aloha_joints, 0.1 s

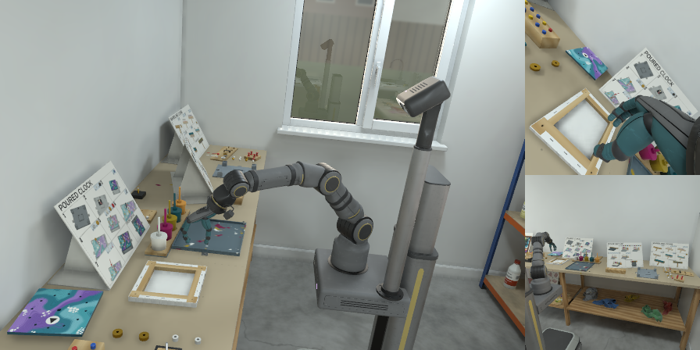R joints -34 34 -5 60 -18 54 35, 580 268 989, 0 0 -100, 100 3 0, 42, tips 12 11 105, 18 66 105, 3 66 105. Torso joints 446. Base. Camera 371 1390 1625, 3 -94 -34, -99 -6 9
[-0.597, 0.590, -0.088, 1.053, -0.308, 0.949, 0.618, 0.53, 0.012, 0.011, 0.105, 0.018, 0.066, 0.105, 0.003, 0.066, 0.105, 0.446, 0.000, 0.000, 0.000]

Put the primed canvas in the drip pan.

[-0.603, 0.587, -0.094, 1.102, -0.317, 0.907, 0.637, 0.52, 0.012, 0.011, 0.105, 0.018, 0.066, 0.105, 0.003, 0.066, 0.105, 0.446, 0.000, 0.000, 0.000]
